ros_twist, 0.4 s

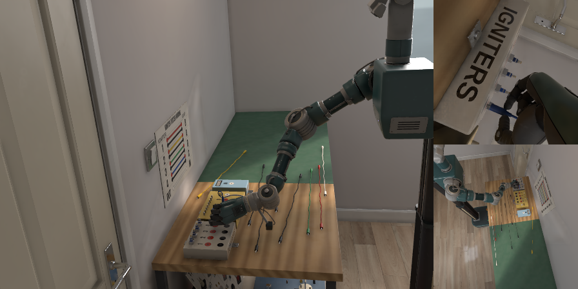R 668 89 72, 86 -40 -33, 43 91 1, 4, tips 17 33 106, 19 58 108, 6 45 63, -10 43 56, -22 42 51. Base. Camera 318 1413 851, 21 -91 -34, -98 -20 -8

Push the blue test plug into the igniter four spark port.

twist: {linear: {x: 0.002, y: -0.003, z: 0.017}, angular: {x: 0.05, y: 0.07, z: 0.00}}
gripper: {position: 0.005}
thumb: {thumb_x: 0.000, thumb_y: 0.003, thumb_z: 0.000}
index: {index_x: -0.002, index_y: 0.005, index_z: -0.001}
middle: {middle_x: 0.000, middle_y: -0.002, middle_z: 0.013}
ring: {ring_x: 0.000, ring_y: -0.009, ring_z: 0.014}
little: {little_x: 0.001, little_y: -0.006, little_z: 0.013}
cmd_vel: {linear: {x: 0.000, y: 0.000}, angular: {z: 0.000}}
